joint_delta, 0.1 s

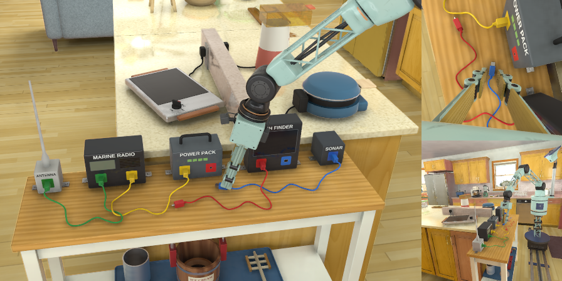R joints 29 62 74 4 30 -10, 949 -491 43, 24 -10 -97, -36 -93 0, 28. Torso joints 236. Base. Camera 1235 668 916, -16 -83 -53, -98 19 1

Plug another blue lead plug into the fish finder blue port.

R500507499500495499472 B500500500
